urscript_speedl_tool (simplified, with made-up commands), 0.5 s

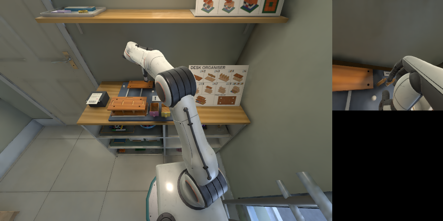R -115 512 747, 2 100 1, 54 -2 84, 16, tips 24 39 155, 25 91 157, 9 62 105, -14 57 94, -30 55 84. Base. Camera 655, 0 77 64, 100 0 0

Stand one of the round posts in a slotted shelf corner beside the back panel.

speedl(in_tool([-0.005, 0.092, 0.043, -0.01, -0.01, 0.21]), a=5)
rq_move(234)
set_thumb([0.000, 0.003, 0.000])
set_index([0.000, 0.000, 0.000])
set_middle([0.000, 0.000, 0.000])
set_ring([0.000, 0.000, 0.000])
set_little([0.000, 0.000, 0.000])
set_base([0.000, 0.000, 0.000])
